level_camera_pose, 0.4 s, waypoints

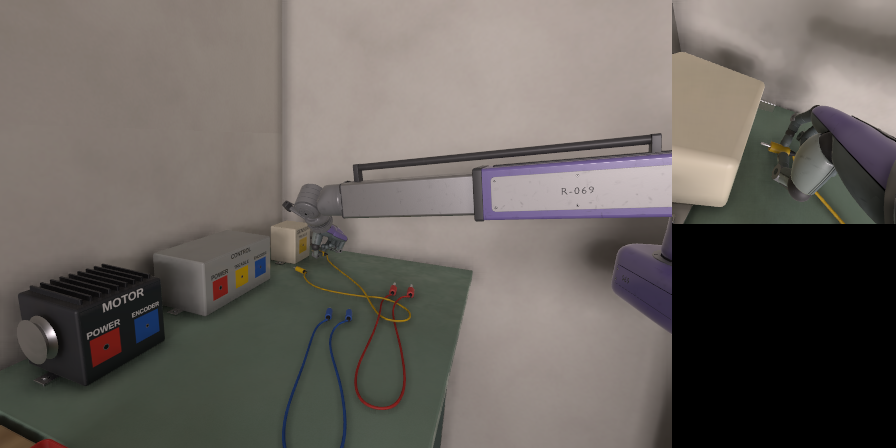R -28 334 1036, -16 96 22, 63 -7 77, 0, tips 17 37 105, 23 57 103, 7 31 73, -8 28 66, -17 30 58. Base. Camera 348, 1 22 97, 100 -3 0
R493584509484596522563493577000t500500500i500500500m500500500r500500500l500500500 B500500500

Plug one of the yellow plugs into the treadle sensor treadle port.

R494578504486594531539476589001t502513491i498490494m500501497r499501497l500501499
